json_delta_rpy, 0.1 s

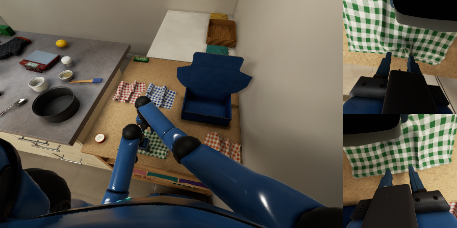R 493 191 46, -9 1 -100, 8 100 0, 43. L 378 200 46, 8 0 -100, -8 -100 0, 43. Base. Head 7 56. Camera 101 8 824, 55 7 -83, 12 -99 0

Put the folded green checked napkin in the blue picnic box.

{"right": {"position": {"x": -0.1, "y": 0.5, "z": -3.8}, "rotation": {"roll": 0.0, "pitch": 0.0, "yaw": -0.5}}, "left": {"position": {"x": -1.6, "y": 0.6, "z": -4.3}, "rotation": {"roll": -0.2, "pitch": 0.3, "yaw": -0.4}}}
